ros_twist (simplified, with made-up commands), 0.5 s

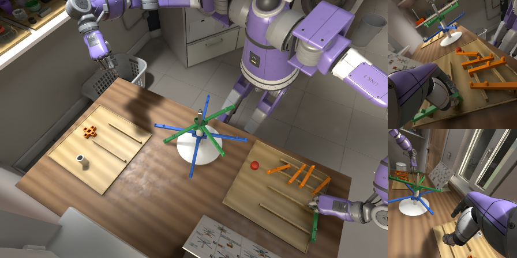R 515 -297 317, -17 20 -97, 46 88 10, 29, tips 15 16 124, 15 77 126, 7 43 74, -10 40 66. L 259 544 61, -7 -6 -100, -46 89 -2, 7, tips 15 -34 124, 23 -56 125, 5 -57 125, -10 -42 56. Base. Camera 713 375 918, -34 -39 -86, -74 67 -1

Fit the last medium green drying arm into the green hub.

right_twist: {linear: {x: 0.000, y: 0.000, z: 0.000}, angular: {x: 0.00, y: 0.00, z: 0.00}}
right_gripper: {position: 0.028}
right_thumb: {thumb_x: 0.000, thumb_y: 0.000, thumb_z: 0.000}
right_index: {index_x: 0.000, index_y: 0.000, index_z: 0.000}
right_middle: {middle_x: 0.000, middle_y: 0.000, middle_z: 0.000}
right_ring: {ring_x: 0.000, ring_y: 0.000, ring_z: 0.000}
left_twist: {linear: {x: 0.117, y: -0.079, z: 0.060}, angular: {x: 0.00, y: -0.01, z: -0.85}}
left_gripper: {position: 0.000}
left_thumb: {thumb_x: 0.002, thumb_y: -0.001, thumb_z: 0.000}
left_index: {index_x: 0.000, index_y: 0.000, index_z: 0.000}
left_middle: {middle_x: 0.000, middle_y: 0.000, middle_z: 0.000}
left_ring: {ring_x: 0.000, ring_y: 0.000, ring_z: 0.000}
cmd_vel: {linear: {x: 0.000, y: 0.000}, angular: {z: 0.000}}
